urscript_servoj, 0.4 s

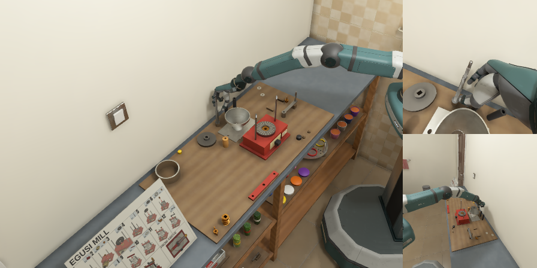R joints 17 77 43 17 34, 838 -210 126, 26 27 -93, 72 -69 0, 21, tips 15 21 124, 15 72 126, 6 43 74. Torso joints 739. Base. Camera 777 1206 1378, 8 -70 -71, -100 -3 -8
servoj([0.3023, 1.3451, 0.7589, 0.3015, 0.5899])
rq_move(198)
set_thumb([0.015, 0.021, 0.124])
set_index([0.015, 0.072, 0.126])
set_middle([0.006, 0.043, 0.074])
set_torso([0.739])
set_base([0.000, 0.000, 0.0000])

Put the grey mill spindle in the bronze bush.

servoj([0.2887, 1.4755, 0.5971, 0.3343, 0.5900])
rq_move(199)
set_thumb([0.016, 0.022, 0.124])
set_index([0.015, 0.072, 0.125])
set_middle([0.006, 0.044, 0.074])
